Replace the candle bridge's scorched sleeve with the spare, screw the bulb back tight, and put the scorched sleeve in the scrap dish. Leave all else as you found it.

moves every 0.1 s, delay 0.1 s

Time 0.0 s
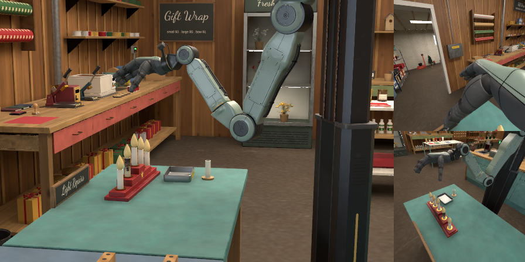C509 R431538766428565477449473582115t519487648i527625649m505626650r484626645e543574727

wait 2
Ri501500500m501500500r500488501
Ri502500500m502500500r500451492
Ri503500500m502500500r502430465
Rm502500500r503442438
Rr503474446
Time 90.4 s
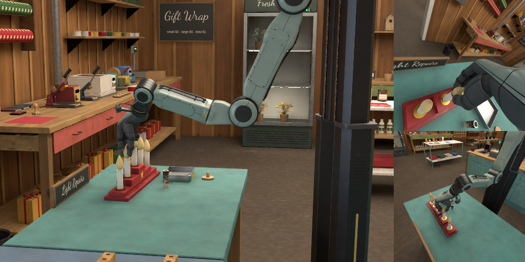C509 R435599745499600499463500593018t519537648i532573650m508574649r486551567e536557711

R499500499500539498500
R498500499500540498500
R498500499500540498500
R499499499500537499500
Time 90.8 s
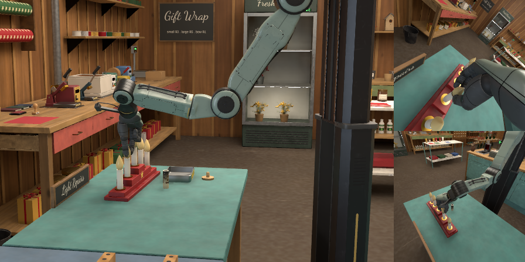C509 R435599745499600500523500597018t518537648i532573650m508574649r486551567e519548710

R499499500500529499500t505512497
R499499500500519498500
hold
R499499500499502499500
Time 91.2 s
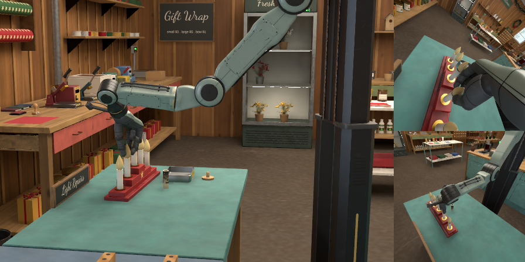C509 R435599745499600501551500586018t519537648i532573650m508574649r486551567e509540711

hold
hold
R499499499500498500500t502508498i499495499m500497499
R499499499500496500500t500501500i500499500m500499500
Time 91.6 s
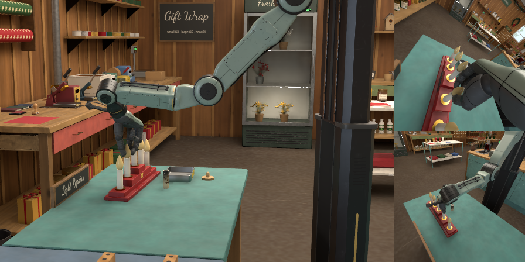C509 R435599745499600500551500586018t519537648i532574651m508574649r486551567e509540711

R499499500500490499500t500499500i500501500m500501500
R499500500500483499500
R500500499500473500500t500499500i500501500m500501500
R501500499500464500500i500501500m500501500
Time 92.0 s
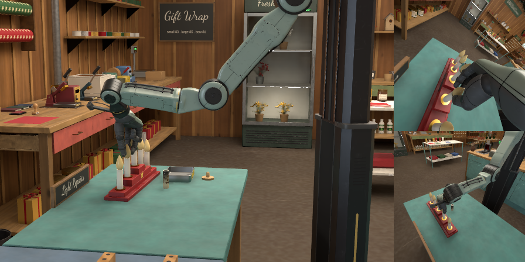C509 R435599745500600500527500596021t519535649i532575651m508576650r486551567e517546710

R501500499500460500500t500496500i500504500m500504500
R501500500500460500500i499506500m500505500r500498505
R501501500500460500500r500499506
R500501500500462500500i499502499m500501500r500499506
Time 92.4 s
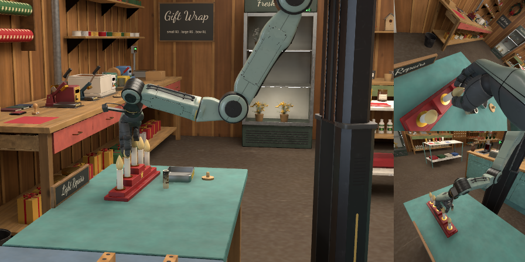C509 R435599745500600500466500594030t519532649i531581651m508581650r486550572e534556711

R501501501500465501500r500499506
R501501501500466501500r500499506
R501501500500467501500
R500500500499469500500
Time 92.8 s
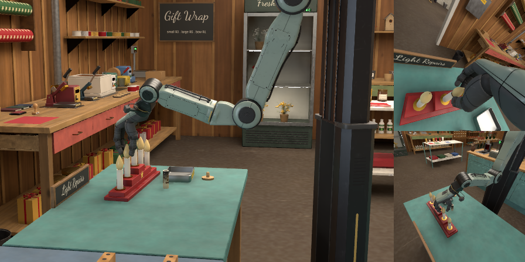C509 R435599745500600501420500560030t519531649i531581650m508581650r486549579e544560714

R500501500499469500500
R500501501499469500500r500499501
R501501501499469500500
R500501501499469500500
